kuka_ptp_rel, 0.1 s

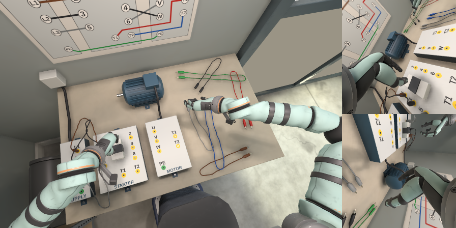R joints 92 69 -87 111 70 -28 -13, 571 -121 150, 70 -2 -72, 3 100 0, 42, tips 13 2 105, 13 76 105, 6 36 63. L joints 50 71 -22 126 101 -94 58, 461 220 177, 0 1 -100, -88 48 0, 10, tips 13 -23 104, 13 -55 106, 6 -37 62. Torso joints 231. Base. Camera 331 86 781, 30 -14 -94, -27 -96 6

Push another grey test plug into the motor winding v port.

R: PTP_REL {A1 -3.45, A2 -1.18, A3 1.08, A4 -0.66, A5 -4.33, A6 0.40, A7 1.55}
R: GRIP(29.1)
R: SET_thumb({thumb_x 0.0, thumb_y 4.6, thumb_z 0.2})
R: SET_index({index_x 0.0, index_y -4.5, index_z -0.3})
L: PTP_REL {A1 -0.04, A2 0.04, A3 0.04, A4 0.05, A5 0.01, A6 0.02, A7 0.01}
L: GRIP(10.2)
